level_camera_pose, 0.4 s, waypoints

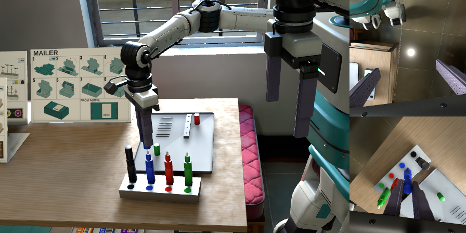R -123 623 943, 0 100 1, -47 0 88, 20. L 188 391 661, 0 100 0, 16 0 -99, 128. Base. Camera 1591, -3 51 86, 100 7 0
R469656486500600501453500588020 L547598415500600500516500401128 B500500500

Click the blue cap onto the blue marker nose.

R469658486501600500453501588000
